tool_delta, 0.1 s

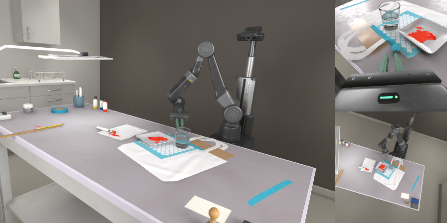R 102 406 1305, 4 55 -83, -100 0 -6, 16. Camera 450, 2 23 97, 100 -7 0

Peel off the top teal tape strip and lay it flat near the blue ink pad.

R496505501495503504500
